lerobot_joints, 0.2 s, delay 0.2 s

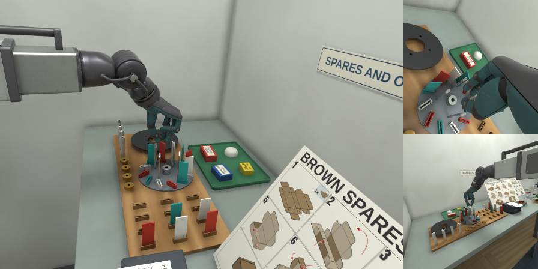R joints 2 89 82 10 -54 -17, 711 20 989, -3 -1 -100, 98 21 -3, 10, tips 15 35 121, 24 60 122, 6 60 122, -8 31 78, -18 32 70. Torso joints 705. Base. Camera 439 -605 1335, 49 76 -43, 86 -50 9
{"j1.pos": 1.8, "j2.pos": 88.7, "j3.pos": 81.7, "j4.pos": 9.6, "j5.pos": -54.5, "j6.pos": -16.8, "grip.pos": 11, "thumb_x.pos": 15.0, "thumb_y.pos": 35.3, "thumb_z.pos": 121.4, "index_x.pos": 24.1, "index_y.pos": 60.5, "index_z.pos": 122.5, "middle_x.pos": 6.2, "middle_y.pos": 60.1, "middle_z.pos": 122.5, "ring_x.pos": -8.2, "ring_y.pos": 31.2, "ring_z.pos": 78.1, "little_x.pos": -17.9, "little_y.pos": 32.0, "little_z.pos": 70.1, "t1.pos": 705.2, "forward.pos": 0.0, "left.pos": 0.0, "turn_left.pos": 0.0}

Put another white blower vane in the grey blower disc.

{"j1.pos": 2.0, "j2.pos": 88.7, "j3.pos": 80.1, "j4.pos": -3.4, "j5.pos": -54.0, "j6.pos": 5.6, "grip.pos": 11, "thumb_x.pos": 14.2, "thumb_y.pos": 35.8, "thumb_z.pos": 121.5, "index_x.pos": 24.1, "index_y.pos": 60.4, "index_z.pos": 122.8, "middle_x.pos": 6.2, "middle_y.pos": 60.1, "middle_z.pos": 122.5, "ring_x.pos": -8.2, "ring_y.pos": 31.1, "ring_z.pos": 77.6, "little_x.pos": -17.6, "little_y.pos": 32.3, "little_z.pos": 70.8, "t1.pos": 705.2, "forward.pos": 0.0, "left.pos": 0.0, "turn_left.pos": 0.0}
